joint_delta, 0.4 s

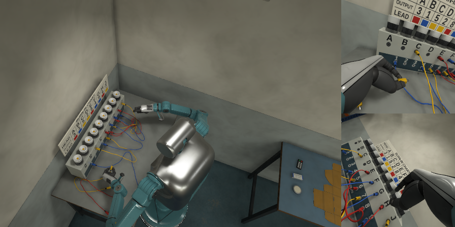R joints 22 49 -24 121 54 -27 -18, 518 -168 247, 65 29 -71, 40 66 63, 13, tips 15 27 124, 16 66 126, 6 44 74. L joints -7 67 -39 132 152 41 -26, 382 224 102, 44 -70 -56, -81 -58 9, 1, tips 16 -37 124, 16 -59 125, 7 -45 62. Torso joints 349. Base. Camera -124 552 1726, 25 -50 -83, -77 -62 14

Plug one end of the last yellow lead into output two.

R501500501501500499500500t500500501i500500500m500500500 L561186468469443836400499t503482493i503518492m500500500 B500500500
